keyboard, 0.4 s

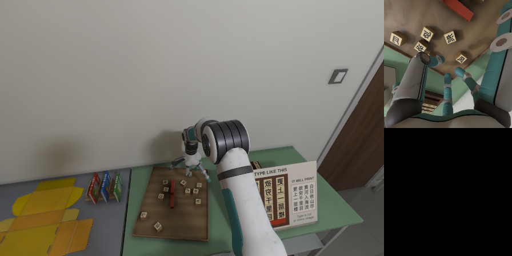R -3 774 668, 1 100 0, 36 -1 93, 33, tips 0 -25 147, 112 -37 129, 14 20 147, -15 19 147, -113 -36 129. Base. Camera 876, 0 58 81, 100 0 0

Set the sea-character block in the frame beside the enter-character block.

> a90 f6 s17 e33
